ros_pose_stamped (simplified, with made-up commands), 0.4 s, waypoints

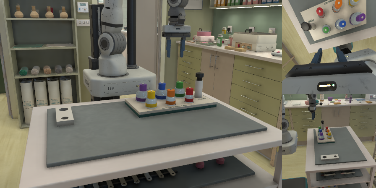R 357 198 203, 0 -1 -100, -22 -98 1, 46. Base. Camera 1320 -330 351, -89 35 -29, 36 93 1
pose: {position: {x: 0.3570, y: 0.1982, z: 0.2030}, orientation: {x: 0.994, y: -0.111, z: -0.001, w: 0.003}}
gripper: {position: 0.0463}
base: {forward: 0.0000, left: 0.0000, turn_left: 0.000}

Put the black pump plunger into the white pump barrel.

finished: true
